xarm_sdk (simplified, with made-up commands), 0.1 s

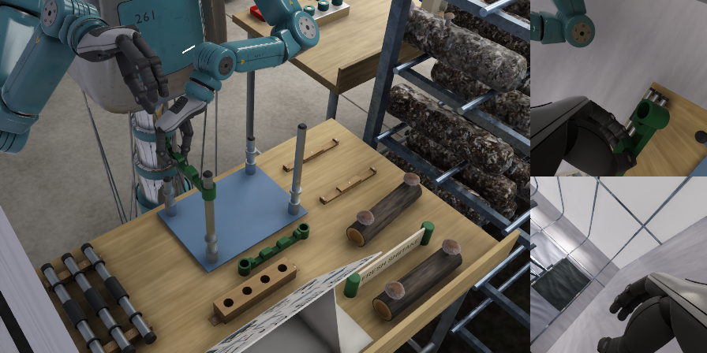R 535 -255 591, 82 0 -57, 57 0 82, 35, tips 15 22 124, 24 72 125, 6 73 126. L 331 -117 246, 28 -13 -95, 4 99 -13, 10, tips 17 -32 124, 24 -57 126, 6 -57 124. Base. Camera 1116 -538 1066, -54 46 -70, 62 78 3
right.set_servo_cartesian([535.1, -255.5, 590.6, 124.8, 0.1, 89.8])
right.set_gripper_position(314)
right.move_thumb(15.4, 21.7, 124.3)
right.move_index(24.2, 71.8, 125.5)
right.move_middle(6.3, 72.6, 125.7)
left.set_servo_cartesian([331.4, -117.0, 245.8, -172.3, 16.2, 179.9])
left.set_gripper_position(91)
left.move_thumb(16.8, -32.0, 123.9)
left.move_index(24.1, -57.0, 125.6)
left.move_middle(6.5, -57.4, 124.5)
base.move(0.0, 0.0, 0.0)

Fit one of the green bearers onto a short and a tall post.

right.set_servo_cartesian([535.1, -255.6, 590.7, 124.7, 0.1, 89.8])
right.set_gripper_position(316)
right.move_thumb(15.6, 21.9, 124.3)
right.move_middle(6.3, 71.9, 125.7)
left.set_servo_cartesian([330.7, -116.9, 209.1, -172.2, 16.3, 179.9])
left.set_gripper_position(0)
left.move_thumb(19.8, -57.1, 113.8)
left.move_index(21.1, -43.8, 119.5)
left.move_middle(5.6, -46.8, 119.4)
base.move(-0.1, -0.2, 0.0)
